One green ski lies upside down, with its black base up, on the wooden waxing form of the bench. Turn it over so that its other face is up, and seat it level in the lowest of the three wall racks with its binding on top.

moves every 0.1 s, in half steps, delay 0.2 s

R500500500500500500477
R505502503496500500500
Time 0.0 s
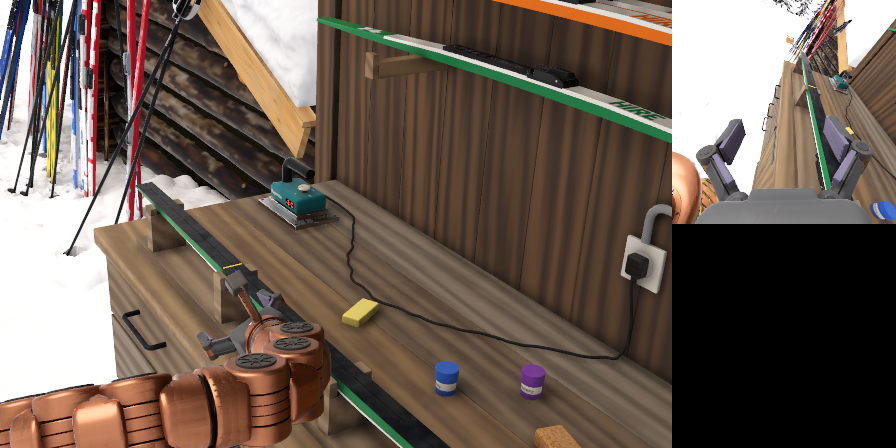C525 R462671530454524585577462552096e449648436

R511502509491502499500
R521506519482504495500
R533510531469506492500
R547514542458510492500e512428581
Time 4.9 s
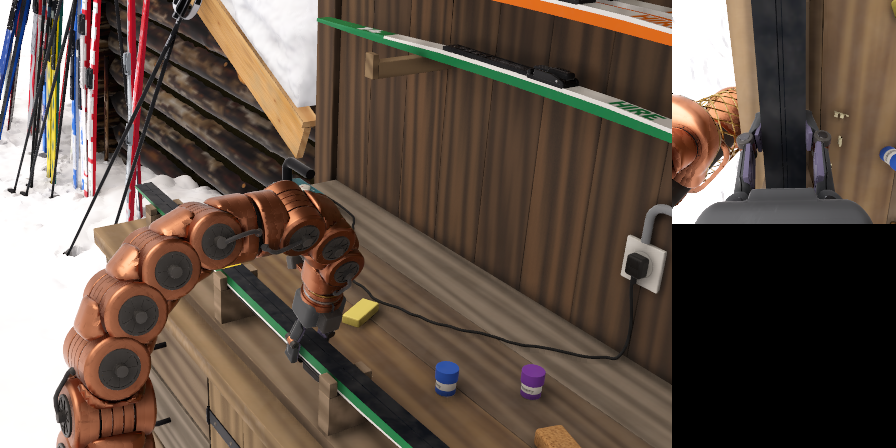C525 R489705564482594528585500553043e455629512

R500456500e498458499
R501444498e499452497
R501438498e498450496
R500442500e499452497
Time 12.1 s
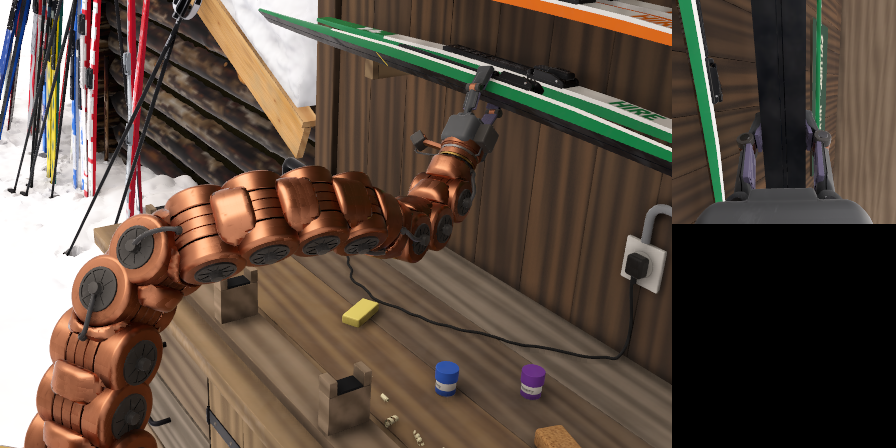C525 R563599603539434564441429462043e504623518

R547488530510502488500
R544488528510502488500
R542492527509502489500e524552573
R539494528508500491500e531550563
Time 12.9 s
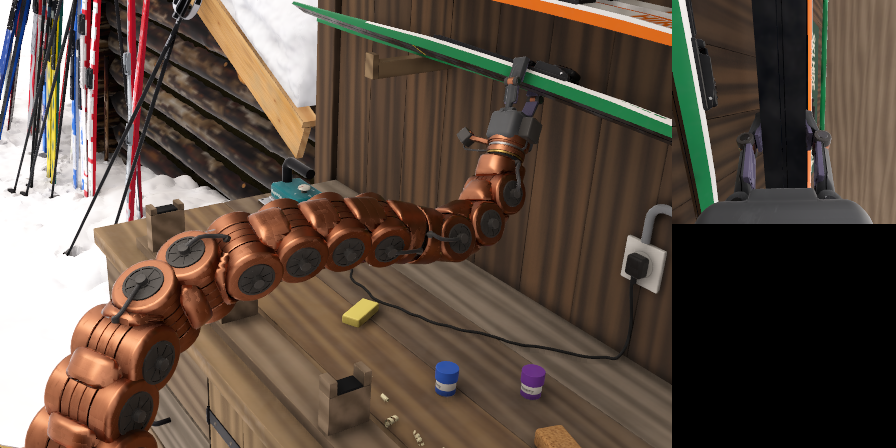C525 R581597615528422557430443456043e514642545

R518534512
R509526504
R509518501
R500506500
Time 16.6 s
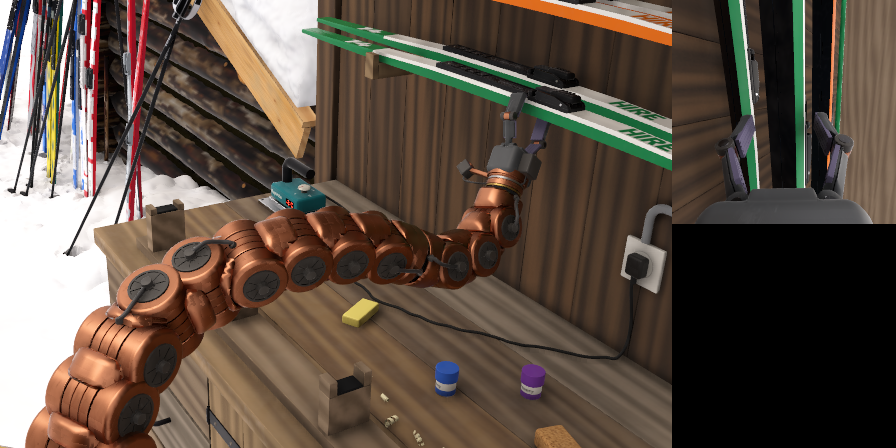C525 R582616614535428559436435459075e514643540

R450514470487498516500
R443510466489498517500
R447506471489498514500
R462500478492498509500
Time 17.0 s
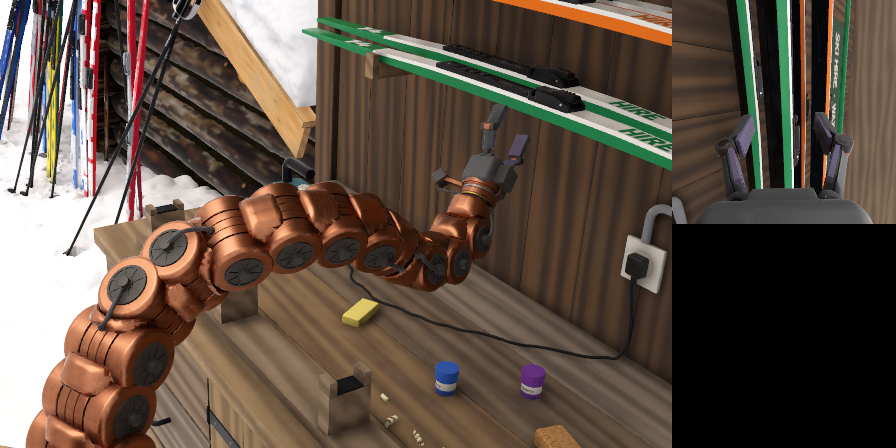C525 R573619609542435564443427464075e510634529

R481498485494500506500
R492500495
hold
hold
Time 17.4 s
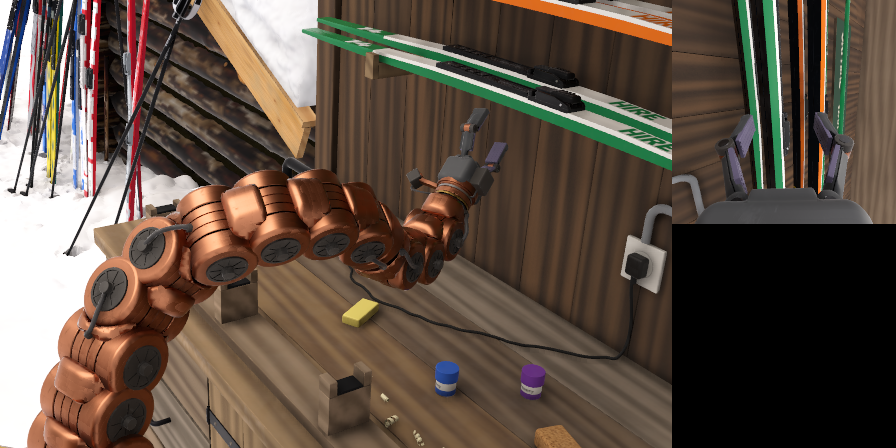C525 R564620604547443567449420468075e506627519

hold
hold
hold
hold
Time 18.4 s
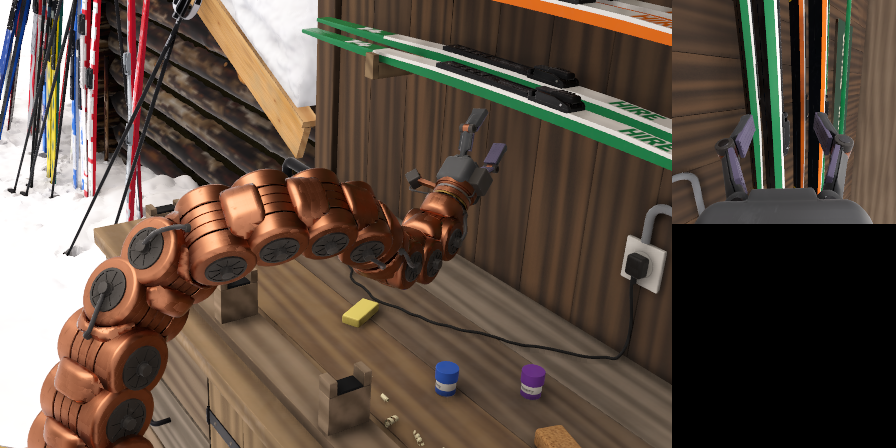C525 R564620604547443568449420468075e506626518

done
